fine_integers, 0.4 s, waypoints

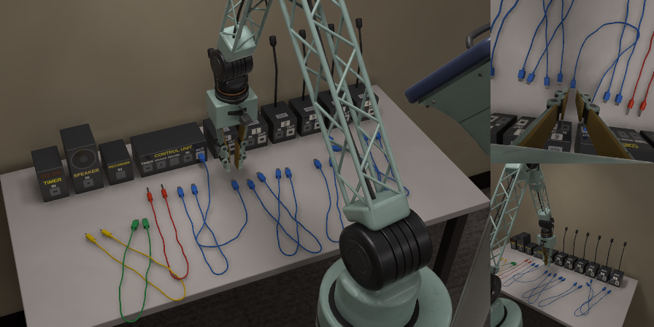R 127 -619 81, 0 -1 -100, 100 0 0, 21. Base. Camera 625 729 1317, -28 -70 -65, -93 37 0
12731,-61860,8105,22207,22182,-92,2056,0,0,0

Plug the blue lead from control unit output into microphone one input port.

12800,-59778,6061,22329,22110,33,2054,-23,-1,0
